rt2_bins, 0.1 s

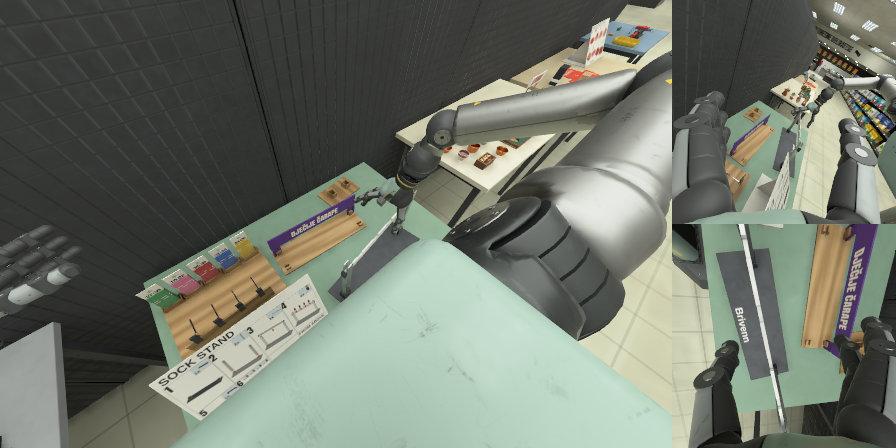R 356 -431 305, 17 24 -96, 98 10 20, 115, tips 0 -65 148, 23 88 139, 0 67 149, -23 86 141. L 455 157 597, 29 -95 -7, -88 -30 38, 126, tips 0 76 145, 23 -74 147, 0 -74 147, -23 -74 147. Base. Head -39 55. Camera 109 -47 871, 45 -37 -82, -63 -77 0

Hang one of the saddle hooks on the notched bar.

0 128 128 128 128 128 128 0 128 128 128 128 130 126 128 128 128 128 130 126 128 128 128 128 128 128 0 128 128 128 128 128 128 128 128 128 128 128 128 128 128 128 128 128
